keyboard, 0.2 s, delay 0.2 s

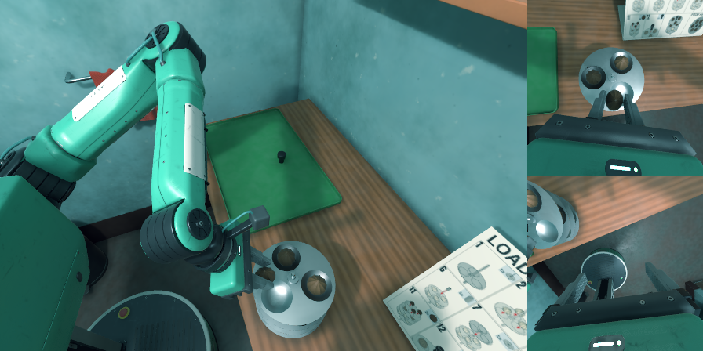R -62 404 -35, 0 100 0, 16 0 -99, 110. L -17 477 185, 52 85 6, 9 1 -100, 33. Base. Camera 706, -3 74 67, 100 4 0

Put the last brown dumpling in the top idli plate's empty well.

L> d6 f9 x2
